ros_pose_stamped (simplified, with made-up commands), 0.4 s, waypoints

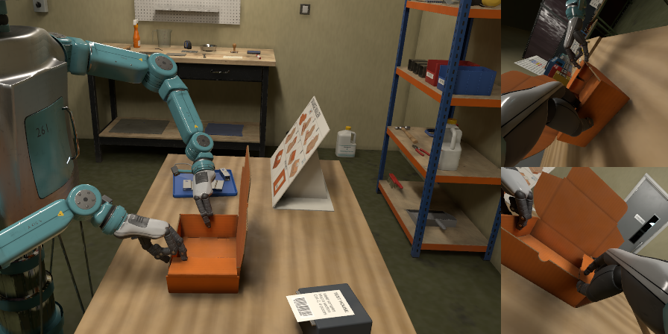R 411 -125 70, 32 9 -94, 95 -4 32, 3, tips 18 47 120, 14 88 126, 6 43 75. L 483 93 47, 26 -23 -94, -6 97 -25, 0, tips 15 -41 123, 16 -60 124, 6 -45 66. Base. Camera 596 -995 657, 0 93 -38, 100 2 4
right_pose: {position: {x: 0.4106, y: -0.1248, z: 0.0697}, orientation: {x: 0.704, y: 0.690, z: 0.149, w: 0.079}}
right_gripper: {position: 0.0033}
right_thumb: {thumb_x: 0.0178, thumb_y: 0.0475, thumb_z: 0.1202}
right_index: {index_x: 0.0142, index_y: 0.0879, index_z: 0.1259}
right_middle: {middle_x: 0.0062, middle_y: 0.0435, middle_z: 0.0746}
left_pose: {position: {x: 0.4833, y: 0.0926, z: 0.0471}, orientation: {x: -0.044, y: 0.983, z: -0.123, w: 0.128}}
left_gripper: {position: 0.0000}
left_thumb: {thumb_x: 0.0151, thumb_y: -0.0411, thumb_z: 0.1228}
left_index: {index_x: 0.0160, index_y: -0.0603, index_z: 0.1236}
left_middle: {middle_x: 0.0063, middle_y: -0.0446, middle_z: 0.0655}
base: {forward: 0.0000, left: 0.0000, turn_left: 0.000}

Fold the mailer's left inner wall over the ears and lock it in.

right_pose: {position: {x: 0.4106, y: -0.1247, z: 0.0679}, orientation: {x: 0.704, y: 0.690, z: 0.147, w: 0.076}}
right_gripper: {position: 0.0008}
right_thumb: {thumb_x: 0.0180, thumb_y: 0.0483, thumb_z: 0.1199}
right_index: {index_x: 0.0146, index_y: 0.0851, index_z: 0.1261}
right_middle: {middle_x: 0.0062, middle_y: 0.0436, middle_z: 0.0748}
left_pose: {position: {x: 0.4835, y: 0.0913, z: 0.0345}, orientation: {x: -0.044, y: 0.984, z: -0.119, w: 0.126}}
left_thumb: {thumb_x: 0.0163, thumb_y: -0.0504, thumb_z: 0.1198}
left_index: {index_x: 0.0166, index_y: -0.0546, index_z: 0.1218}
left_middle: {middle_x: 0.0063, middle_y: -0.0446, middle_z: 0.0630}
